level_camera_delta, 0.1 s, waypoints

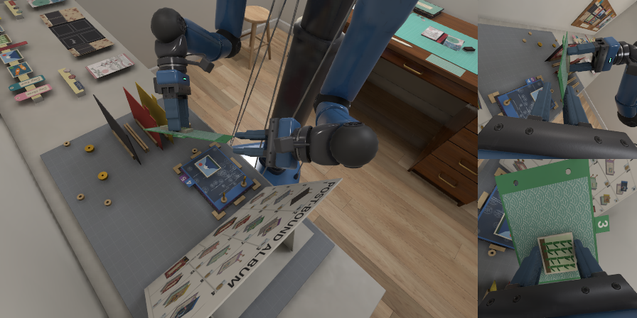R -112 447 402, 12 71 -69, -15 -67 -72, 55. L 39 409 323, -82 47 33, 6 -50 86, 24. Base. Camera 670, 7 82 57, 100 -8 0

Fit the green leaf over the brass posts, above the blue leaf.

R526567510543539479494 L532537471442510482568 B500500500
